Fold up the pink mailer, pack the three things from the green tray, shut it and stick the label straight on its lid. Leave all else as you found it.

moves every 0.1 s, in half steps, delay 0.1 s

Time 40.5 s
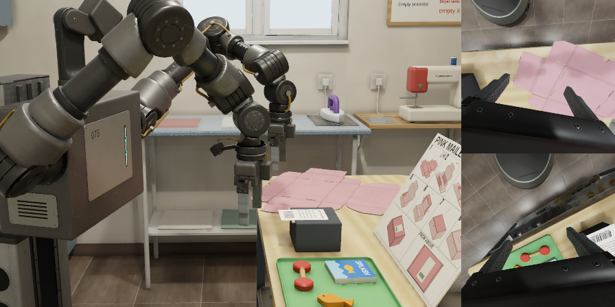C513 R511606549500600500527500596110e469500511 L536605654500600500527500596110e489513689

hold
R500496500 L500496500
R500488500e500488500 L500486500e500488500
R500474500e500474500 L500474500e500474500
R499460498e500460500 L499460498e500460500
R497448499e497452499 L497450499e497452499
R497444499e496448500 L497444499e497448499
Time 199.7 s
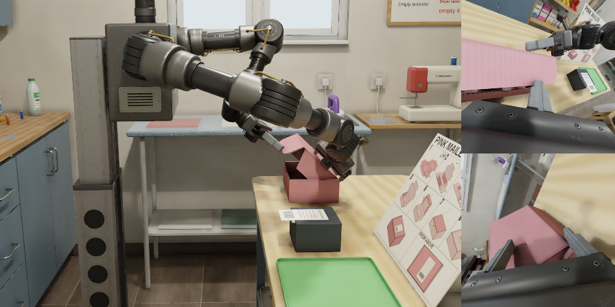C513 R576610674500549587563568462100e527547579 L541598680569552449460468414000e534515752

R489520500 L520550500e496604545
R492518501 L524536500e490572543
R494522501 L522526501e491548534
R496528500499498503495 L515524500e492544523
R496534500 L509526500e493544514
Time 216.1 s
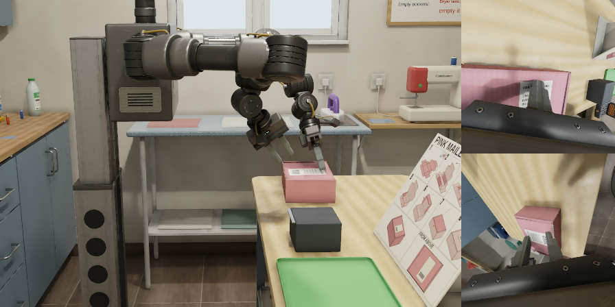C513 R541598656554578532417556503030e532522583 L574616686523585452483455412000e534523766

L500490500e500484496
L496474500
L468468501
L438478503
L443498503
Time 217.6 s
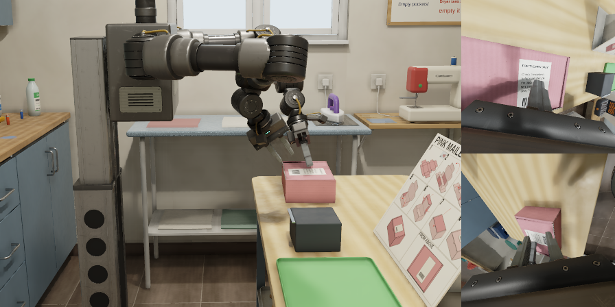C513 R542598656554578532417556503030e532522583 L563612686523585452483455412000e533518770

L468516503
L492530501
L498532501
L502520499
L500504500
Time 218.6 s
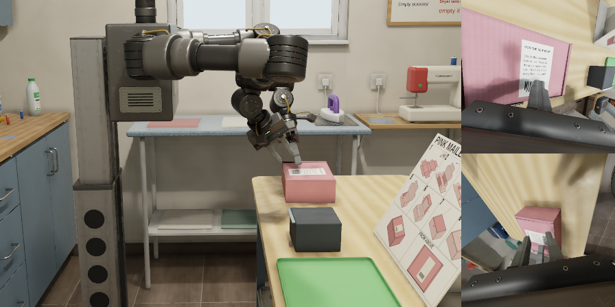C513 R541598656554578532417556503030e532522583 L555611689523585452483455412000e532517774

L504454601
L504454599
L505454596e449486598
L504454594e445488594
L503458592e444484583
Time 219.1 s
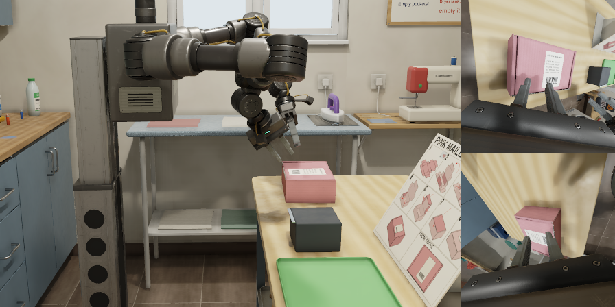C513 R541598656554578532417556503030e532522583 L556600712523585452483455412030e522508795

L501472563
L501488528
hold
hold
hold
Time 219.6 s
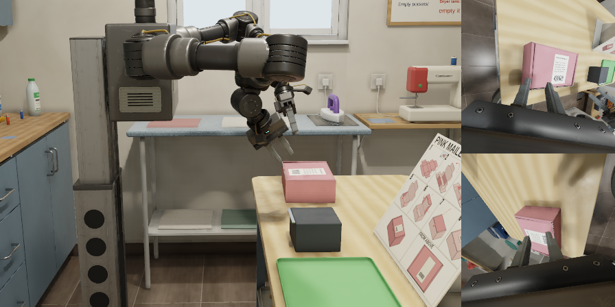C513 R541598656554578532417556503030e532522583 L556594725523585452483455412030e514506807

hold
hold
hold
hold
hold
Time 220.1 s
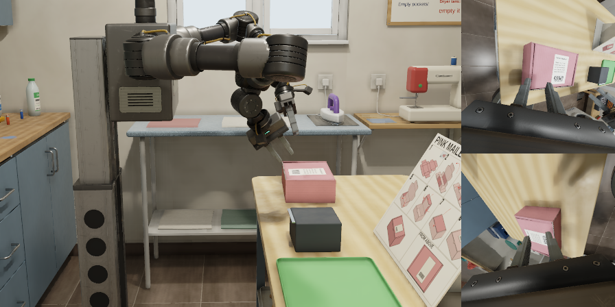C513 R541598656554578532417556503030e532522583 L556594725523585452483455412030e515506806

hold
hold
hold
hold
hold
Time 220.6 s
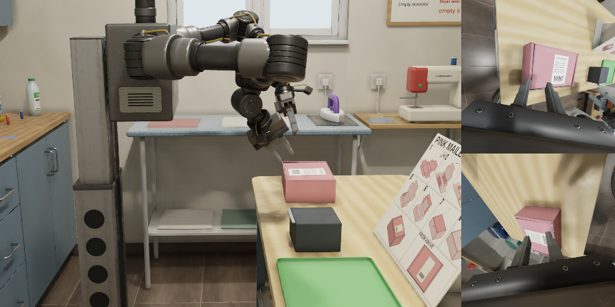C513 R541598656554578532417556503030e532522583 L556594725523585452483455412030e515506806

hold
hold
hold
hold
hold
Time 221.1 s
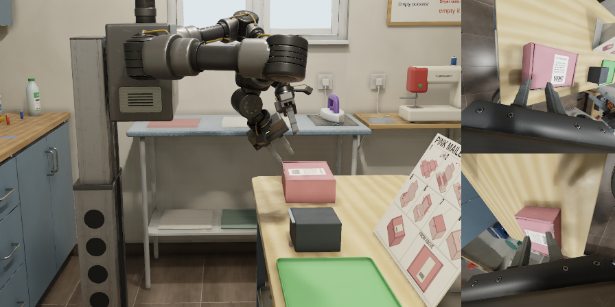C513 R541598656554578532417556503030e532522583 L557594724523585452483455412030e515506806

done
